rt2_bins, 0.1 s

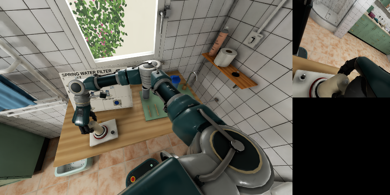R 439 108 141, 0 1 -100, -80 60 0, 42, tips 15 19 124, 23 76 125, 7 75 125, -10 43 56, -22 42 51. Base. Head -31 53. Camera 118 -40 658, 51 -31 -80, -51 -86 0

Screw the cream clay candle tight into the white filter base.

0 128 128 128 129 128 88 186 128 128 128 128 128 128 128 128 128 128 128 128 128 128 128 128 128 128 128 128
